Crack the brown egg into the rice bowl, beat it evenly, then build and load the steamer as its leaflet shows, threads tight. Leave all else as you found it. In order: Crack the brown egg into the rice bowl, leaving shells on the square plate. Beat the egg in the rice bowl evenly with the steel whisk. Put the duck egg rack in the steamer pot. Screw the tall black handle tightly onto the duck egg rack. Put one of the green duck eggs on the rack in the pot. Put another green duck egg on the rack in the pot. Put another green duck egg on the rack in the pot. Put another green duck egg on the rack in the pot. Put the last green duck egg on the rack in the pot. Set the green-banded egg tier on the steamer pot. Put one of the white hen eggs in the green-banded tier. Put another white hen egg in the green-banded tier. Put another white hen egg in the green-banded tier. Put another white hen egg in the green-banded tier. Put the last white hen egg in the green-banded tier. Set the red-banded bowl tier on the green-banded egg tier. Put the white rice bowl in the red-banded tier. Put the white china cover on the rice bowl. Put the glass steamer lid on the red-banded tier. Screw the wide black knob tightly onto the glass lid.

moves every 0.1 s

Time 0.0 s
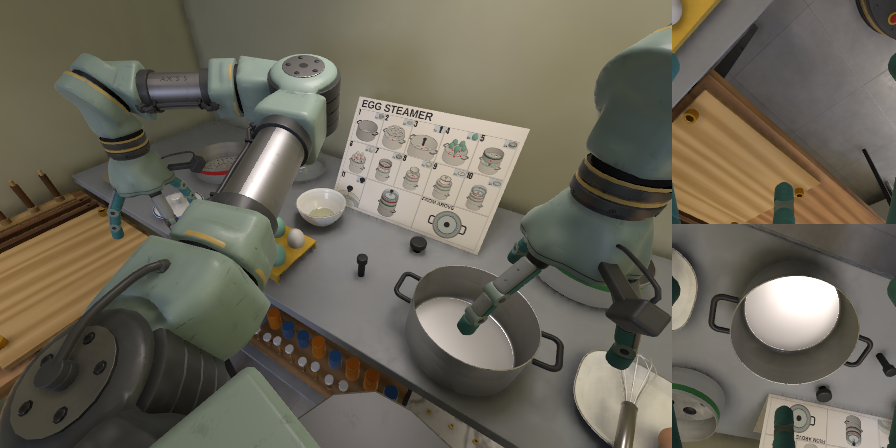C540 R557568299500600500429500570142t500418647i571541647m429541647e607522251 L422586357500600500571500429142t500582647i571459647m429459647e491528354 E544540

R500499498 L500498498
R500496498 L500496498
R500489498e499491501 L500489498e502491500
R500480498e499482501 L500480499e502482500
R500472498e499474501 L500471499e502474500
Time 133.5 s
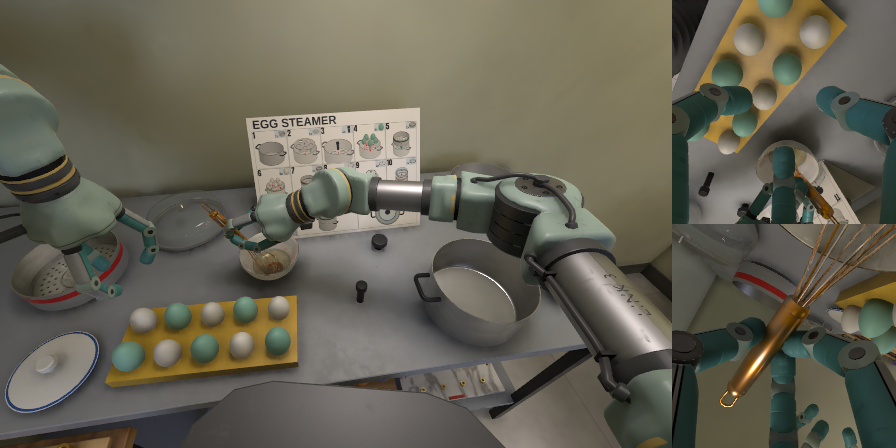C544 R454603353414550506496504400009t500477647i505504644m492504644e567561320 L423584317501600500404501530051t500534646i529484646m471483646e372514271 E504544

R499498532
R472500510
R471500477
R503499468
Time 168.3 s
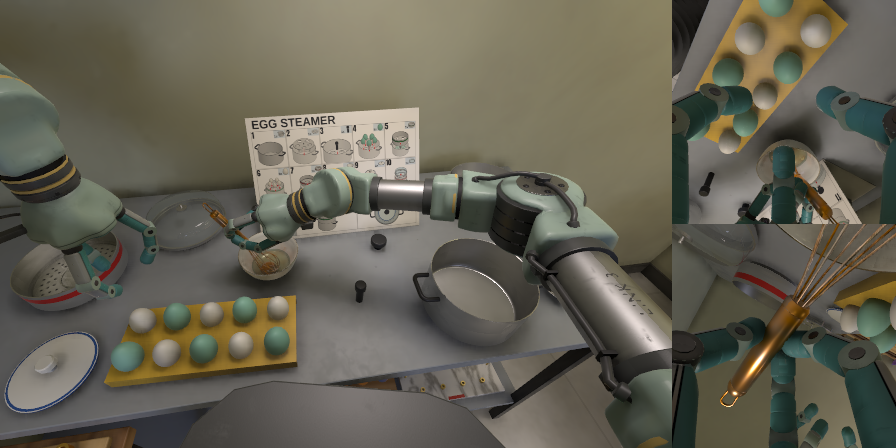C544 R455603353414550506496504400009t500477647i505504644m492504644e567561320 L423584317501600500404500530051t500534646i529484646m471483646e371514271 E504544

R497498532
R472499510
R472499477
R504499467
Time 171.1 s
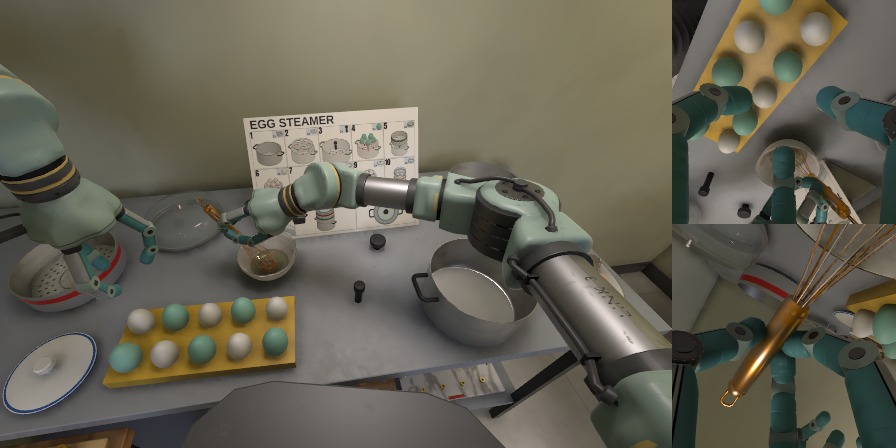C544 R447603354414550505496503400009t500477647i505504644m492504644e560563319 L422584317500600500404501530051t500534646i529484646m471483646e371514270 E504544

R533497485
R529497517
R499498532
R472499510
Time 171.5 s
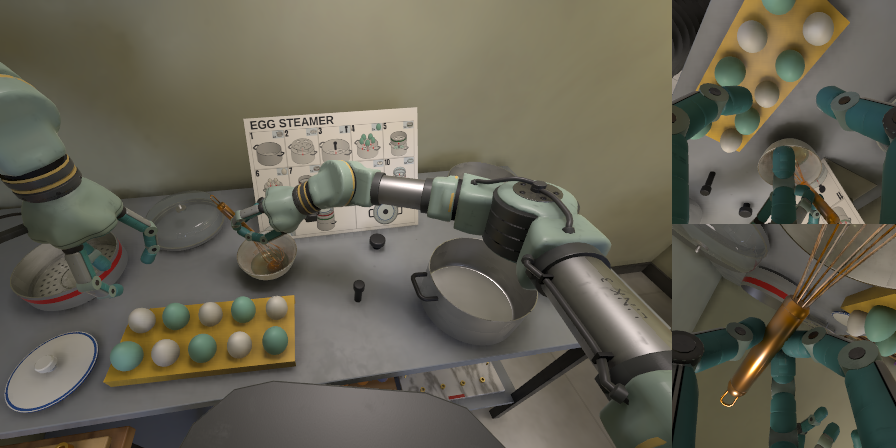C544 R454603358414550506496504400009t500477647i505504644m492504644e565563320 L423583317500600500404500530051t500534646i529483646m471483646e370514271 E504544

R471500477
R502499467
R533497485
R529497518
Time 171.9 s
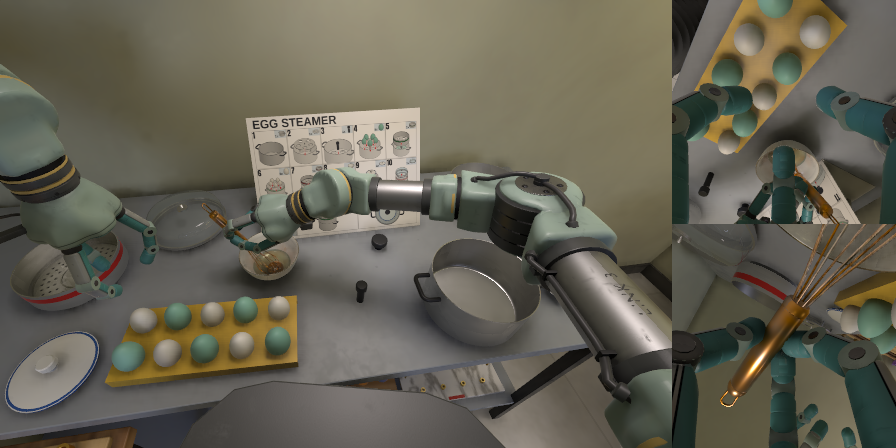C544 R454603353414550506496504400009t500477647i505504644m492504644e567561320 L423584317501600500404501530051t500534646i529484646m471483646e372514270 E504544

R500497533
R476499512
R474500481
R492499474
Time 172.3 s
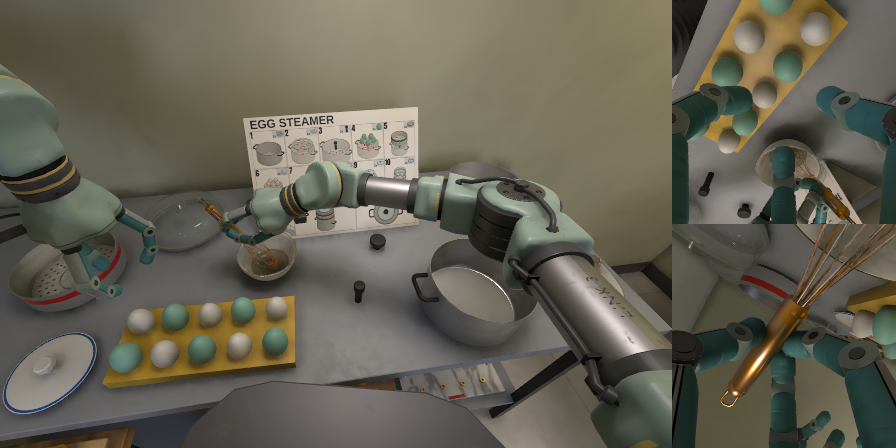C544 R448603357414550505496503400009t500477647i505504644m492504644e560563319 L422584317500600500404500530051t500534646i529484646m471483646e370514270 E504544

R510497490
R517497504
hold
hold
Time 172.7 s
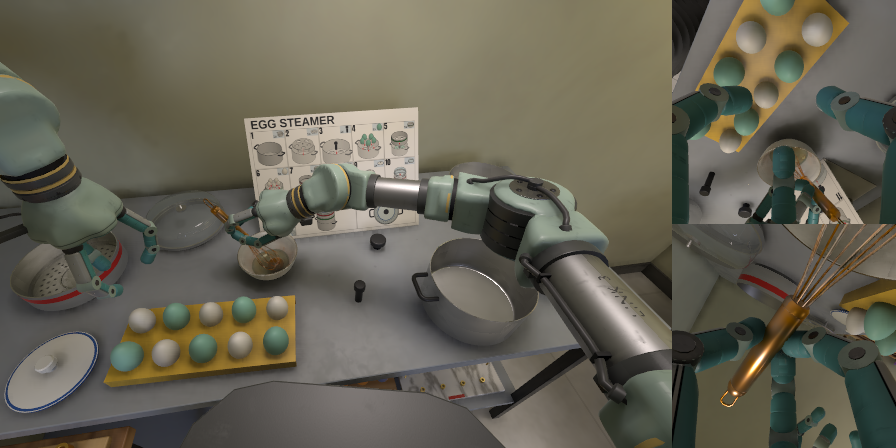C544 R451603356414550505496503400009t500477647i505504644m492504644e564562320 L423584317500600500404500530051t500534646i529484646m471483646e371514271 E504544

hold
hold
hold
hold
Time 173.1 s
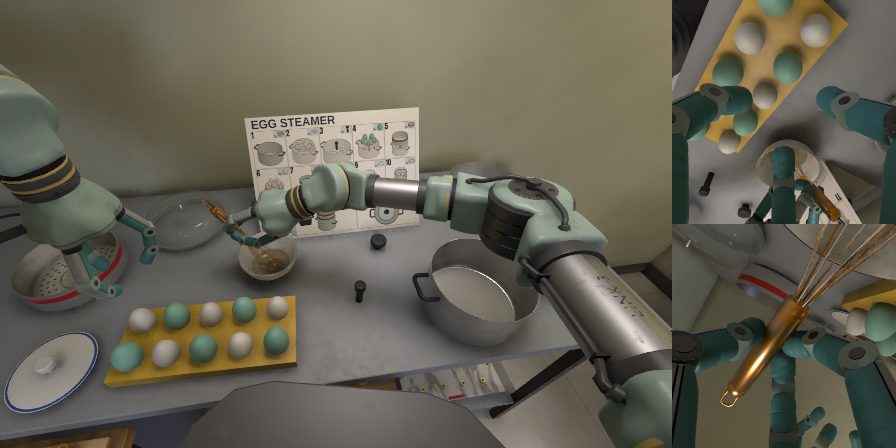C544 R451603355414550505496503400009t500477647i505504644m492504644e564562320 L423584317500600500404500530051t500534646i529484646m471483646e371514270 E504544

R500498509
R497498515
R488499498
R486498475
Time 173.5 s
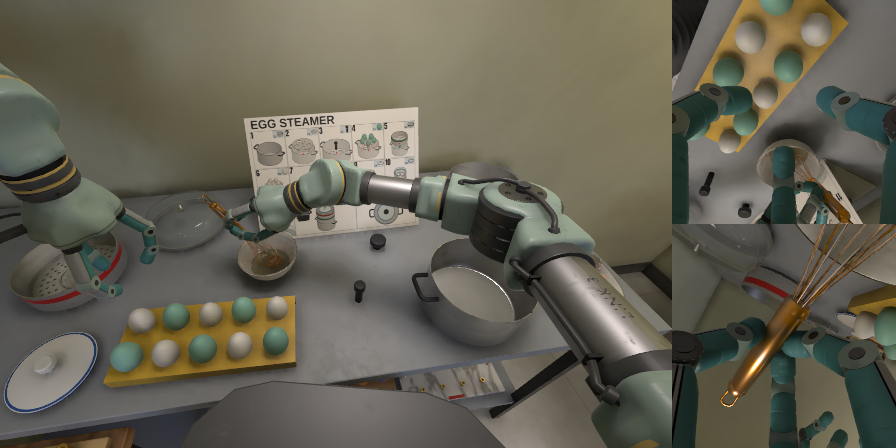C544 R449603357414550505496503400009t500477647i505504644m492504644e561564320 L423584317500600500404500530051t500534646i529484646m471483646e371514270 E504544

R508498471
R533497490
R527498520
R497498533
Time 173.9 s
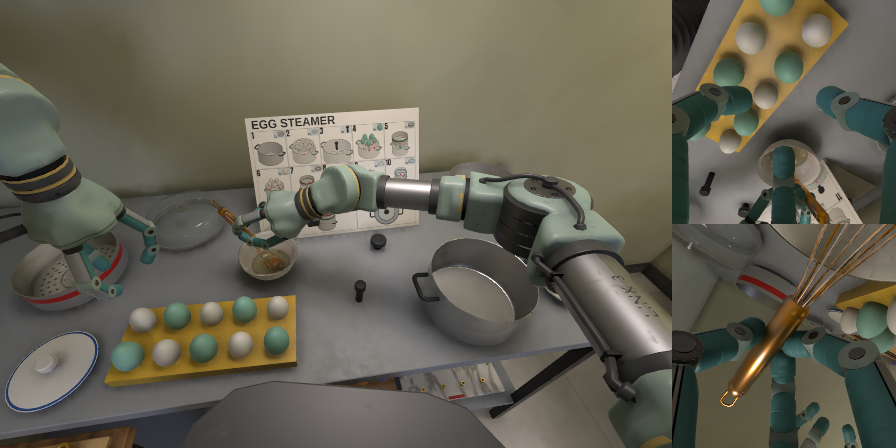C544 R455603357414550506495504400009t500477647i505504644m492504644e568561320 L423584317500600500404500530051t500534646i529484646m471483646e371514271 E504544

R472499509
R472500476
R504499467
R534497486
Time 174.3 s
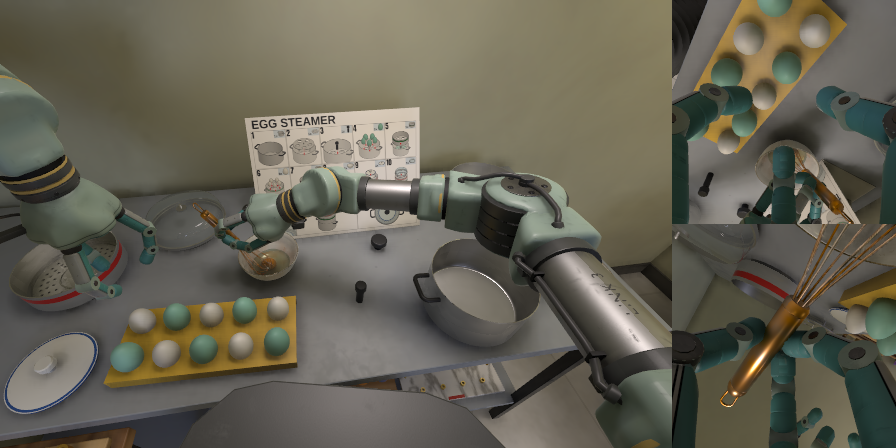C544 R448603352414550505496503400009t500477647i505504644m492504644e562561320 L423584317501600500404501530051t500534646i529484646m471483646e371514270 E504544

R528497518
R498498532
R472499510
R471500477
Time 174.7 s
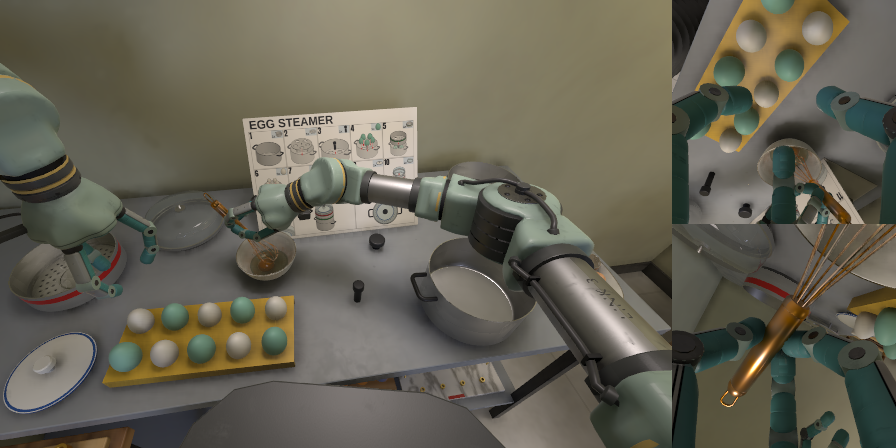C544 R450603360413550505496503400009t500477647i505504644m492504644e560564320 L422584317500600500405500530051t500534646i529484646m471483646e370514270 E504544

R503499467
R534497485
R529497518
R499497533
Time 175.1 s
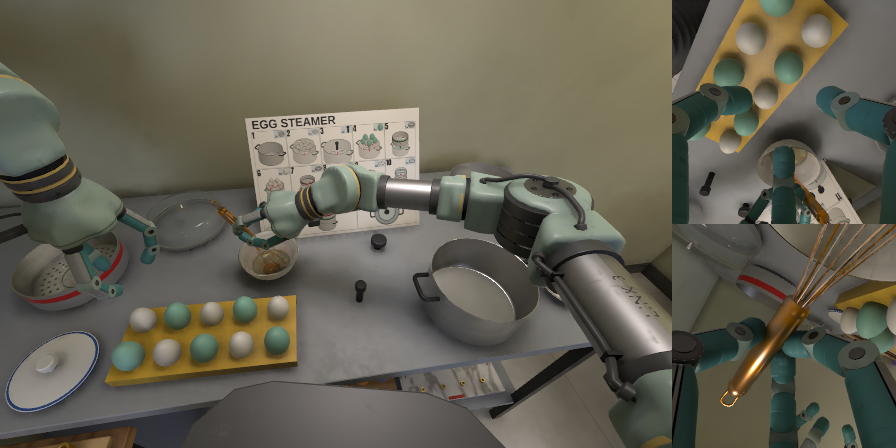C544 R455603357414550506495504400009t500477647i505504644m492504644e568562320 L423584317500600500404500530051t500534646i529484646m471483646e371514271 E504544

R472499510
R471500477
R503499467
R533497485
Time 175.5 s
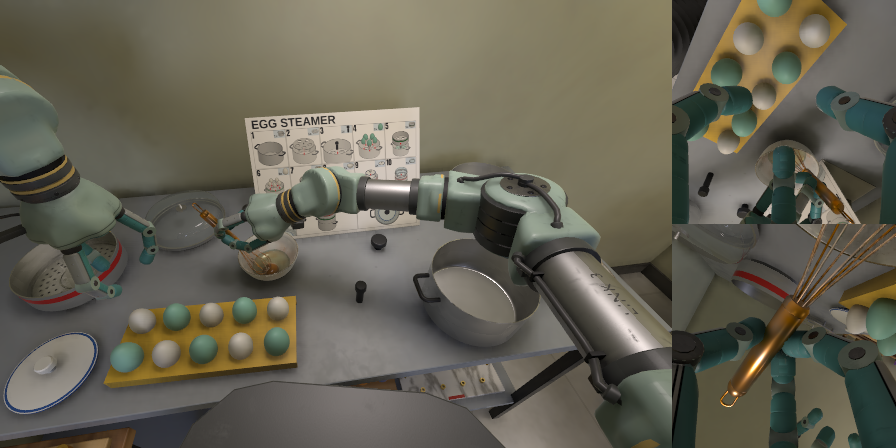C544 R450603352414550505496504400009t500477647i505504644m492504644e562561320 L423584317501600500404501530051t500534646i529484646m471483646e372514270 E504544

R529497518
R499498532
R473499510
R471500477
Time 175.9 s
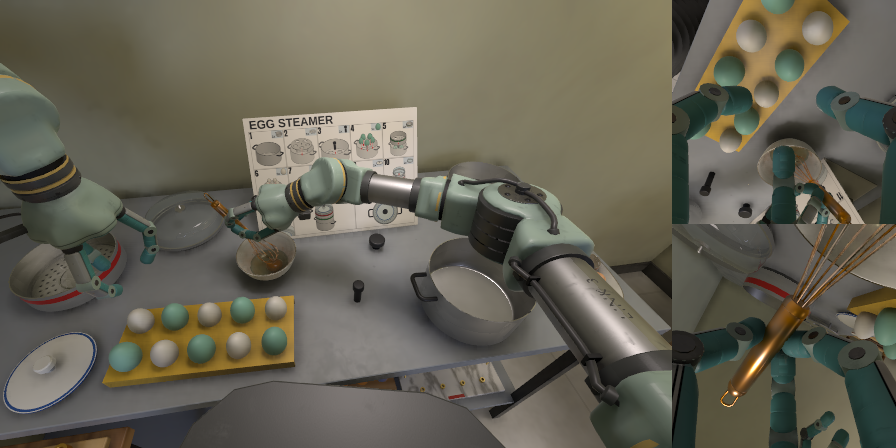C544 R450603360413550505496503400009t500477647i505504644m492504644e560564320 L422584317500600500405500530051t500534646i529483646m471483646e370514270 E504544

R502499467
R533497485
R529497518
R499497533
